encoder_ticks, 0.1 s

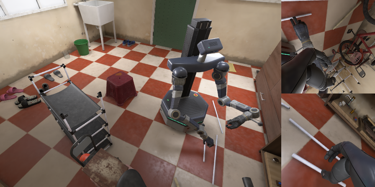R joints 18 39 -98 57 42 -21 4, 454 43 81, 2 2 -100, 59 81 3, 29, tips 15 25 124, 23 69 125, 6 69 126, -10 40 66, -21 39 60. L joints 31 33 -25 81 87 -99 101, 496 79 471, -4 -95 30, -11 30 95, 32, tips 15 -23 125, 23 -71 125, 7 -70 125, -10 -40 66, -21 -39 60. Torso joints 37. Base. Camera 959 -793 1392, -72 19 -67, 25 97 1
2256,2488,927,2695,2531,1807,2095,29,15,25,124,23,69,125,6,69,126,-10,40,66,-21,39,60,2401,2421,1762,2964,3036,926,3195,32,15,-23,125,23,-71,125,7,-70,125,-10,-40,66,-21,-39,60,37,0,0,2048

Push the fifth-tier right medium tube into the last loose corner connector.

2172,2488,914,2570,2631,1899,2047,28,15,25,125,23,69,125,6,68,126,-10,40,66,-21,39,60,2401,2421,1762,2964,3036,926,3195,32,15,-23,125,23,-71,125,7,-70,125,-10,-40,66,-21,-39,59,37,0,0,2048
